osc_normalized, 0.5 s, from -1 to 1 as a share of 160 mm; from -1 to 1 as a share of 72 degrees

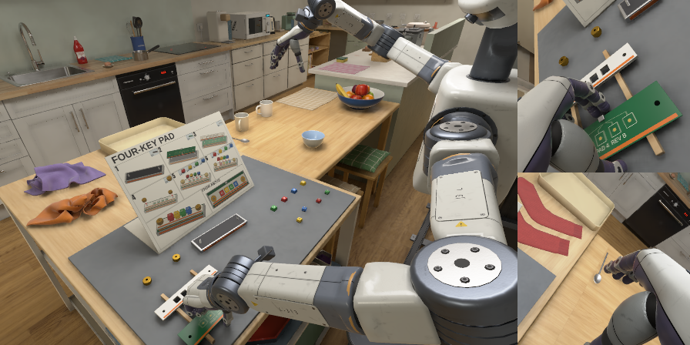R 615 -108 402, 0 0 -100, 100 0 0, 96, tips 15 -12 123, 21 106 124, 4 106 125, -13 107 122, -28 104 102. L 414 568 25, 0 0 -100, -100 9 0, 62, tips 15 -9 124, 24 -85 125, 7 -86 125, -10 -40 66, -21 -39 59. Base. Camera 99 828 633, 49 -70 -53, -83 -56 -3

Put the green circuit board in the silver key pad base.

[0.000, 0.000, 0.000, 0.000, 0.000, 0.000, -1.00, 0.000, 0.000, 0.000, 0.000, 0.000, 0.000, 0.000, 0.000, 0.000, 0.000, 0.000, 0.000, 0.000, 0.000, 0.000, 0.003, 0.007, 0.017, 0.000, 0.000, 0.000, -0.29, 0.000, 0.000, 0.000, 0.000, 0.000, 0.000, 0.000, 0.000, 0.000, 0.000, 0.000, 0.000, 0.000, 0.000, 0.000, 0.000, 0.000, 0.000]
